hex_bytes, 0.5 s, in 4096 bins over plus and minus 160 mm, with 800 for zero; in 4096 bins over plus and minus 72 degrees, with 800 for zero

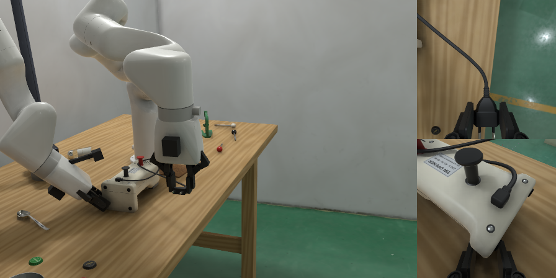R -297 471 1048, 67 71 23, 33 0 -94, 29. L -69 361 896, 2 100 9, 97 0 -24, 34. Camera 502, -1 28 96, 100 2 0

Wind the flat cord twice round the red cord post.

8007FF800800800800FFF4EC97382280A7626F5FFF
